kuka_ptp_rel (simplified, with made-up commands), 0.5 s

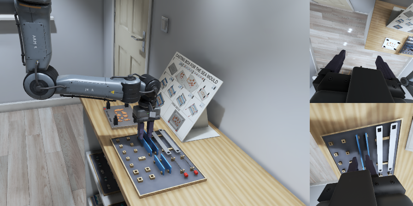R joints -7 -2 14 98 -26 -91 -78, 380 -294 62, 0 0 -100, 100 0 0, 26. L joints 153 49 -142 106 -83 35 131, 440 374 555, 0 0 -100, 0 -100 0, 94. Torso joints 726. Base. Camera -6 -1152 665, 39 81 -44, 91 -40 8

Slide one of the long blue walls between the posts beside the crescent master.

R: PTP_REL {A1 -0.06, A2 0.69, A3 -0.33, A4 -1.41, A5 0.14, A6 1.40, A7 0.29}
R: GRIP(13.6)
